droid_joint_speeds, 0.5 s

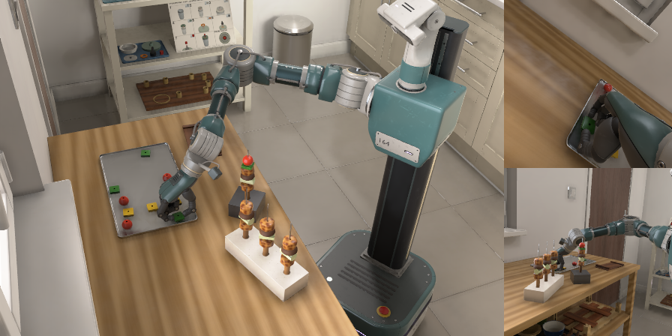R joints 104 65 -115 95 63 -53 69, 615 -348 765, 5 11 -99, 91 -42 0, 13, tips 18 27 106, 17 66 108, 6 44 70, -10 40 62, -21 39 56. Torso joints 494. Base. Camera 1335 469 1820, -61 -48 -63, -63 78 2

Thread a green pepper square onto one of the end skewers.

[0.17, -0.12, 0.08, 0.03, 0.16, -0.22, -0.04, 1.00, 0.002, 0.001, -0.001, 0.000, 0.000, 0.000, 0.000, 0.000, -0.006, 0.000, 0.002, -0.005, -0.001, 0.002, -0.006, -0.001, 0.000, 0.000, 0.000]
